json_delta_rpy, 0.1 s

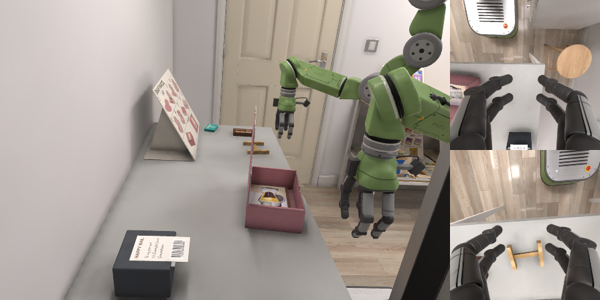R 401 -414 87, -1 0 -100, 5 100 0, 73, tips 19 -45 146, 18 44 146, -18 44 146, -18 -45 146. L 398 316 170, 0 0 -100, 0 100 0, 41, tips 19 29 147, 18 -29 147, -18 -29 146, -18 29 147. Base. Camera 700 845 543, -5 -92 -40, -100 3 6

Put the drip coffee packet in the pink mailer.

{"right": {"position": {"x": -0.5, "y": 0.3, "z": 0.3}}, "left": {"position": {"x": -0.2, "y": 0.4, "z": 0.0}}, "base": {"forward": 0.4, "left": -1.5, "turn_left": 0.0}}
